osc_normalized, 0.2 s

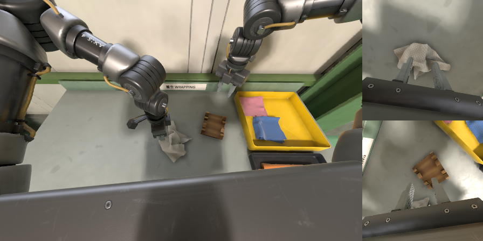R 500 -236 209, 0 0 -100, -73 -68 0, 40. L 357 58 130, 0 1 -100, 99 11 0, 43. Base. Head -5 58. Camera 119 -6 602, 53 -5 -85, -9 -100 0

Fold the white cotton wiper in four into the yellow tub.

[0.001, -0.069, 0.009, 0.001, 0.000, -0.075, 0.27, -0.018, -0.192, -0.046, -0.002, 0.003, -0.149, 0.22, 0.000, 0.000, 0.000, 0.000, 0.000]
